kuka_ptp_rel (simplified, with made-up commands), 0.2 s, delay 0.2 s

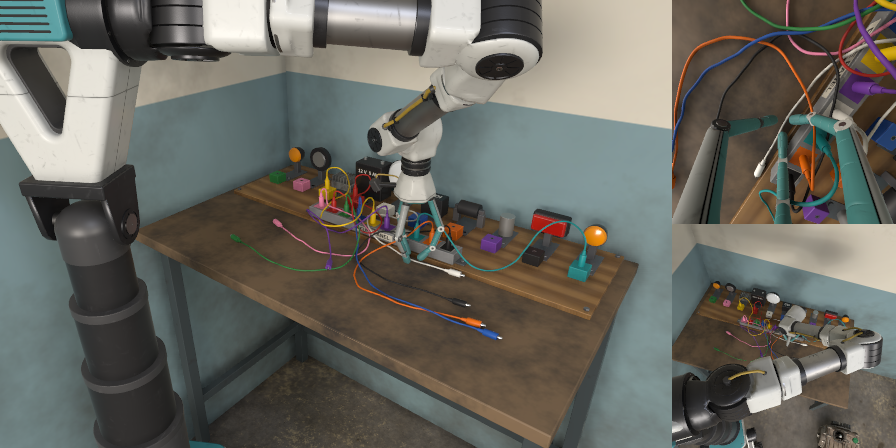R joints 77 88 -118 117 65 -53 68, 355 -505 19, 5 -2 -100, 87 -50 5, 22, tips 0 -18 200, 15 7 199, -16 7 199. Torso joints 460. Base. Camera -655 -488 608, 88 13 -46, 14 -99 -1

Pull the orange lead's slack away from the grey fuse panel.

PTP_REL {A1 -0.13, A2 0.27, A3 -0.03, A4 0.50, A5 -0.46, A6 -0.04, A7 0.39}
GRIP(6.6)
SET_thumb({thumb_x 0.0, thumb_y 5.3, thumb_z 0.0})
SET_index({index_x -3.5, index_y -2.0, index_z -0.4})
SET_middle({middle_x 2.8, middle_y -1.9, middle_z -0.1})
